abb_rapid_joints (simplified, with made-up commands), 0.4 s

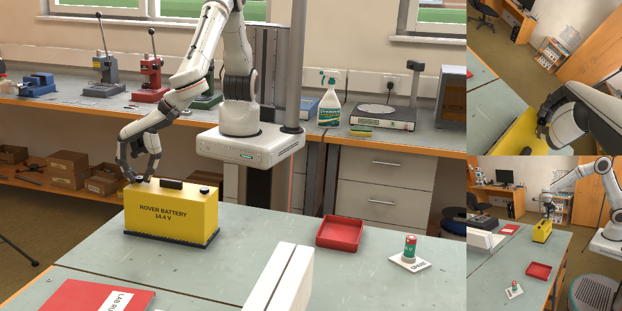R joints -16 24 102 -63 70 89, 642 34 156, -1 0 -100, 38 -93 0, 15, tips 21 49 176, 33 85 177, 9 85 177, -15 61 80, -31 59 72. Torso joints 525. Base. Camera 1650 928 686, -81 -48 -33, -52 85 2
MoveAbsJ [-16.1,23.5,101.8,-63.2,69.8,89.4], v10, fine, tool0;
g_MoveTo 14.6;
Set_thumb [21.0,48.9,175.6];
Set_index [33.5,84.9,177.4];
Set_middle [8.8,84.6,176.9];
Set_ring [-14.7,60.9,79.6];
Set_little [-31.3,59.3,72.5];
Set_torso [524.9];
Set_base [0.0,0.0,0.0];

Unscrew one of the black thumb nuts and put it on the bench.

MoveAbsJ [-10.0,13.1,116.5,-59.0,34.4,70.6], v150, fine, tool0;
g_MoveTo 0.2;
Set_thumb [23.1,63.1,171.6];
Set_index [32.5,78.0,175.5];
Set_middle [8.8,77.6,173.9];
Set_ring [-15.1,61.4,79.3];
Set_little [-30.3,58.6,72.4];
